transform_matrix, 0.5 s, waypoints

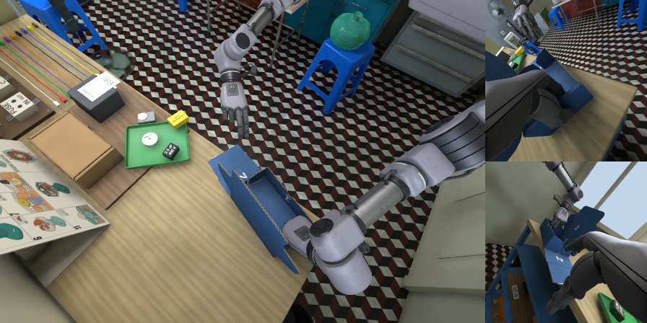R 413 -312 869, 27 35 -90, 56 70 44, 96, tips 15 -12 123, 26 106 124, 5 106 125, -11 40 66, -27 38 59. L 565 41 836, 5 10 -99, 37 92 11, 3, tips 16 -39 123, 21 -58 124, 5 -56 123, -12 -43 55, -28 -40 50. Base. Camera 767 -37 1506, -37 -26 -89, -66 75 6
right matrix: -0.780 0.563 0.273 0.413 0.626 0.699 0.347 -0.312 0.005 0.441 -0.897 0.869; gripper: 0.096; thumb: 0.015 -0.012 0.123; index: 0.026 0.106 0.124; middle: 0.005 0.106 0.125; ring: -0.011 0.040 0.066; little: -0.027 0.038 0.059
left matrix: -0.929 0.367 0.049 0.565 0.370 0.924 0.098 0.041 -0.010 0.110 -0.994 0.836; gripper: 0.003; thumb: 0.016 -0.039 0.123; index: 0.021 -0.058 0.124; middle: 0.005 -0.056 0.123; ring: -0.012 -0.043 0.055; little: -0.028 -0.040 0.050
base: 0.000 0.000 0.000

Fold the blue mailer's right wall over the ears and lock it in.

right matrix: -0.785 0.525 0.328 0.409 0.620 0.665 0.417 -0.367 0.001 0.531 -0.847 0.820; thumb: 0.015 -0.012 0.122; middle: 0.005 0.107 0.126; ring: -0.011 0.041 0.067
left matrix: -0.929 0.366 0.050 0.563 0.369 0.923 0.112 0.043 -0.005 0.122 -0.993 0.827; gripper: 0.000; thumb: 0.021 -0.077 0.100; index: 0.020 -0.039 0.115; middle: 0.005 -0.040 0.114
